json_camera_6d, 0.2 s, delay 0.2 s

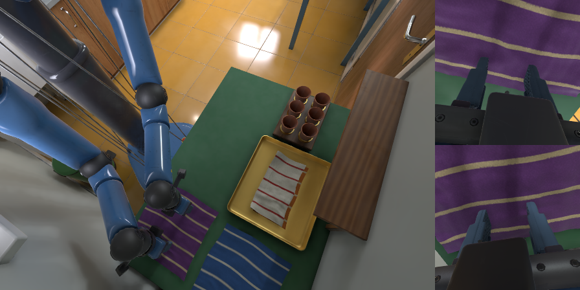R -193 332 702, 12 39 91, 87 41 -29, 50. L -126 220 742, 12 39 91, -86 -41 29, 50. Base. Camera 796, -8 -38 -92
{"right": {"position": [-0.193, 0.332, 0.702], "rotation": [0.485, -0.825, 0.291, 0.866, 0.405, -0.294], "gripper": 0.050}, "left": {"position": [-0.126, 0.220, 0.742], "rotation": [-0.489, 0.823, -0.290, -0.863, -0.409, 0.295], "gripper": 0.050}, "base": [0.000, 0.000, 0.000]}

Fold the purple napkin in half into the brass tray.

{"right": {"position": [-0.200, 0.339, 0.716], "rotation": [0.486, -0.824, 0.292, 0.870, 0.425, -0.248], "gripper": 0.050}, "left": {"position": [-0.133, 0.227, 0.756], "rotation": [-0.489, 0.820, -0.298, -0.869, -0.428, 0.249], "gripper": 0.050}, "base": [0.000, 0.000, 0.000]}
